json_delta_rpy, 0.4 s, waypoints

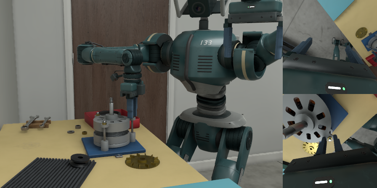R 355 -110 117, 0 0 -100, -96 -29 0, 23. L 455 352 356, 0 0 -100, 0 -100 0, 110. Base. Camera 1206 612 381, -77 -61 -17, -62 78 1

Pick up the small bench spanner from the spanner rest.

{"right": {"position": {"x": 0.1, "y": 0.0, "z": 11.0}, "rotation": {"roll": 0.1, "pitch": 0.0, "yaw": -0.7}}, "left": {"position": {"x": 0.0, "y": 0.0, "z": 0.1}}, "base": {"forward": -0.1, "left": 0.0, "turn_left": 0.0}}
